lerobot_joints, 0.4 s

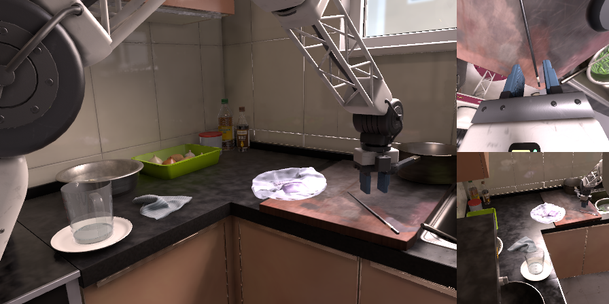R joints 6 29 15 84 0 52 -52, 968 -107 99, 0 0 -100, 72 -69 0, 36. Camera 92 -402 413, 71 66 -23, 67 -74 -5
{"j1.pos": 6.5, "j2.pos": 28.7, "j3.pos": 14.8, "j4.pos": 84.2, "j5.pos": 0.0, "j6.pos": 52.2, "j7.pos": -52.5, "grip.pos": 38}

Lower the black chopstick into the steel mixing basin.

{"j1.pos": 6.8, "j2.pos": 29.8, "j3.pos": 16.3, "j4.pos": 84.6, "j5.pos": 0.0, "j6.pos": 49.3, "j7.pos": -52.4, "grip.pos": 30}
